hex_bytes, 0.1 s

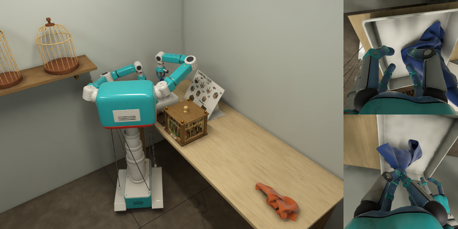R -120 1106 2077, -2 99 12, -100 -3 5, 1, tips 0 -6 126, 3 0 126, 0 8 124, -6 0 125. L -285 1202 2109, 15 98 10, 30 -14 94, 38, tips 0 26 123, 26 0 123, 0 -26 123, -26 0 123. Base. Camera 1353, -1 59 81, 100 2 0

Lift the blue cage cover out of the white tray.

7F581A76A7E67B7801FFF800800800800800800800800800800800800800800800800800800B30800800800800800800800800800800800800800800800
